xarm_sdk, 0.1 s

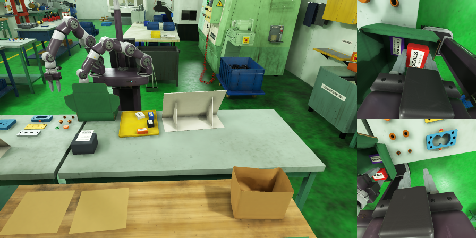R 324 -419 1061, 6 0 -100, 0 -100 0, 36. L 294 -228 940, -1 1 -100, -100 6 1, 48. Base. Camera 1906 307 1695, -87 8 -49, 8 100 2
right.set_servo_cartesian([324.0, -419.3, 1061.2, 180.0, -3.2, -0.3])
right.set_gripper_position(330)
left.set_servo_cartesian([293.7, -228.2, 940.1, 179.5, 0.6, -93.3])
left.set_gripper_position(437)
base.move(0.0, 0.0, 0.0)

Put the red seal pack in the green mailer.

right.set_servo_cartesian([324.1, -419.1, 1061.1, 180.0, -3.1, -0.3])
left.set_servo_cartesian([292.8, -231.6, 916.2, 179.6, -0.1, -93.9])
left.set_gripper_position(351)
base.move(0.1, 0.1, 0.0)
